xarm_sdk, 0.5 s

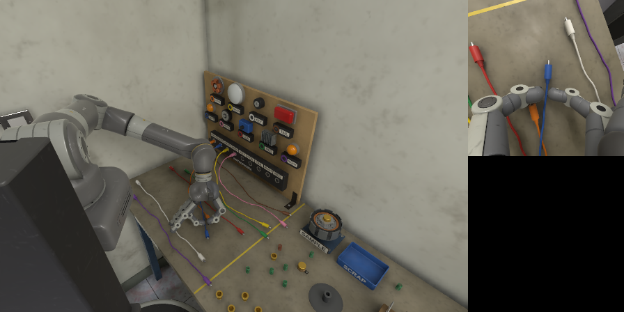R 283 -268 26, -43 0 -90, -22 97 10, 5, tips 0 -15 158, 30 125 157, 0 13 160, -30 125 157. Base. Camera -367 -329 798, 82 -6 -58, -7 -100 0
arm.set_servo_cartesian([283.3, -268.4, 26.0, 173.4, -24.7, -164.3])
arm.set_gripper_position(29)
arm.move_thumb(0.0, -15.4, 157.7)
arm.move_index(30.3, 124.7, 156.7)
arm.move_middle(0.0, 13.1, 160.0)
arm.move_ring(-30.3, 124.7, 156.9)
base.move(0.0, 0.0, 0.0)

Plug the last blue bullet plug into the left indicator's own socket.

arm.set_servo_cartesian([277.5, -265.2, 21.4, 173.5, -13.6, -166.5])
arm.set_gripper_position(30)
arm.move_thumb(0.0, -15.7, 158.5)
arm.move_index(30.3, 124.8, 156.6)
arm.move_middle(0.0, 13.2, 160.2)
arm.move_ring(-30.3, 125.0, 156.6)
